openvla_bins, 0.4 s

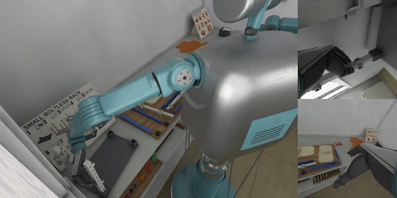R 524 -303 1039, -34 73 59, -13 -66 74, 96, tips 15 -12 123, 21 106 124, 4 106 125. L -224 338 705, 83 56 -3, 45 -62 64, 16, tips 15 -31 125, 21 -63 126, 4 -62 125. Base. Camera 835, -6 -76 -65

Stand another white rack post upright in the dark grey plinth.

128 128 128 128 128 128 255 128 128 128 128 128 128 128 128 128 128 128 128 128 128 128 114 128 127 128 128 130 128 128 128 128 128 128 128
